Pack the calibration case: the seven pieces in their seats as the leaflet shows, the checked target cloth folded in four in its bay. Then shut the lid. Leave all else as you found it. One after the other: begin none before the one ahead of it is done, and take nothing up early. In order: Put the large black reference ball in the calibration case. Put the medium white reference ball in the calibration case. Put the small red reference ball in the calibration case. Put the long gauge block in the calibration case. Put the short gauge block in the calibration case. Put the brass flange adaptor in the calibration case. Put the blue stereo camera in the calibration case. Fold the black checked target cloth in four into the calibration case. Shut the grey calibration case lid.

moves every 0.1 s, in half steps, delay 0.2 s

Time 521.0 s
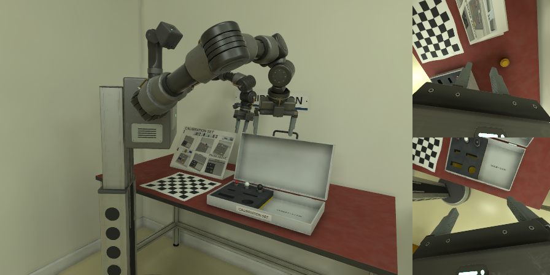C511 R559543491502594534600500494110e510480427 L554572656486599502589512544042e512481680

L570578586490482482500e503592534
L552578577489484484500e496590533
L512574581489486486500e476570542
L473568589492488489500e450566557
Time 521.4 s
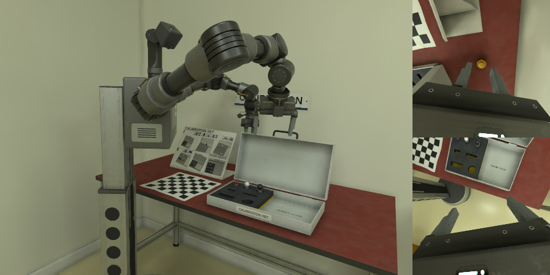C511 R559543492502594534600500494110e510480427 L570586675499600495583504556042e513497687

L434556597495488495500
L410546600497488496500
L396538594498490500500
L387534590498490502500
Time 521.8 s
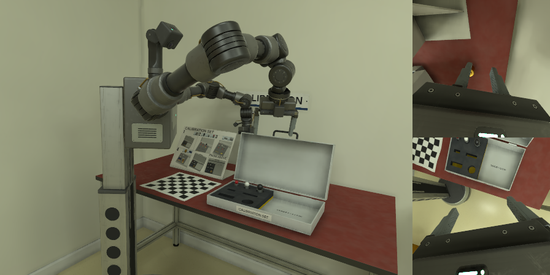C511 R559543492502594534600500494110e510480427 L565601695506599489577503564042e500511700

L384528584500492502500e396526551
L382524583503492504500e398526543
L378522583503492505500
L379520581503492505500
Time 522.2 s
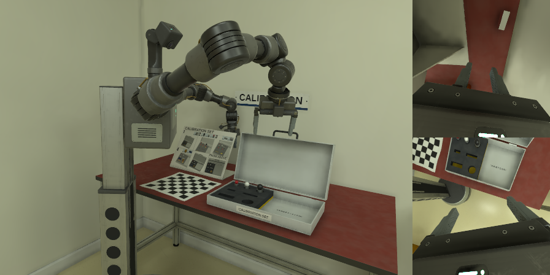C511 R559543492502594534600500494110e510480427 L545607711506599489573503568042e485515709

L383520576503494504500
L384518574503494504500
L388518573503492505500
L394518570503492505500
